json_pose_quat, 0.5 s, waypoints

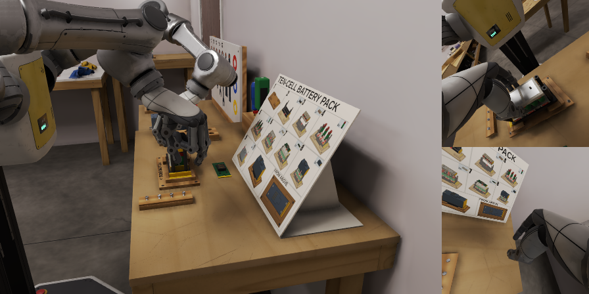R 482 -383 172, 0 0 -100, 87 -50 0, 14, tips 15 29 134, 16 72 135, 7 47 80, -11 44 71. L 481 -77 101, -1 0 -100, 100 -1 -1, 45, tips 14 -20 134, 26 -82 135, 7 -81 135, -11 -47 60. Base. Camera 419 -1038 448, 18 91 -36, 98 -21 -2
{"right": {"position": [0.482, -0.383, 0.172], "rotation": [0.001, 0.866, 0.500, 0.001], "gripper": 0.014, "thumb": [0.015, 0.029, 0.134], "index": [0.016, 0.072, 0.135], "middle": [0.007, 0.047, 0.080], "ring": [-0.011, 0.044, 0.071]}, "left": {"position": [0.481, -0.077, 0.101], "rotation": [0.002, -0.710, -0.704, 0.004], "gripper": 0.045, "thumb": [0.014, -0.020, 0.134], "index": [0.026, -0.082, 0.135], "middle": [0.007, -0.081, 0.135], "ring": [-0.011, -0.047, 0.060]}, "base": [0.000, 0.000, 0.000]}

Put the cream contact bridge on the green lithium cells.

{"right": {"index": [0.016, 0.073, 0.134], "middle": [0.007, 0.047, 0.079]}, "left": {"position": [0.483, -0.078, 0.096], "rotation": [-0.001, -0.710, -0.704, 0.002], "gripper": 0.030, "thumb": [0.014, -0.033, 0.132], "index": [0.025, -0.076, 0.134], "middle": [0.007, -0.075, 0.134]}}
